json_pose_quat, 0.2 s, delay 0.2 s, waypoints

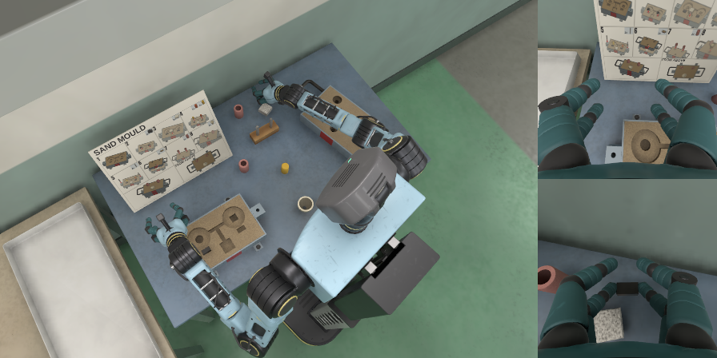R 675 -300 914, 77 2 -64, 3 -100 0, 22, tips 19 -19 131, 19 19 131, -19 21 132, -19 -21 132. L 477 300 1083, 78 -13 -61, -17 -99 0, 65, tips 19 41 131, 19 -41 131, -19 -41 131, -19 40 131. Base. Camera 17 306 2324, 25 -24 -94, -70 -71 0
{"right": {"position": [0.675, -0.300, 0.914], "rotation": [0.007, -0.905, -0.014, -0.426], "gripper": 0.022, "thumb": [0.019, -0.019, 0.131], "index": [0.019, 0.019, 0.131], "middle": [-0.019, 0.021, 0.132], "ring": [-0.019, -0.021, 0.132]}, "left": {"position": [0.477, 0.300, 1.083], "rotation": [0.036, 0.894, -0.079, 0.440], "gripper": 0.065, "thumb": [0.019, 0.041, 0.131], "index": [0.019, -0.041, 0.131], "middle": [-0.019, -0.041, 0.131], "ring": [-0.019, 0.040, 0.131]}, "base": [0.000, 0.000, 0.000]}

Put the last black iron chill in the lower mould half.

{"right": {"position": [0.602, -0.261, 0.982], "rotation": [-0.015, -0.903, 0.032, -0.429], "middle": [-0.019, 0.013, 0.129], "ring": [-0.019, -0.014, 0.130]}, "left": {"position": [0.477, 0.300, 1.082], "gripper": 0.066, "middle": [-0.019, -0.041, 0.132]}}
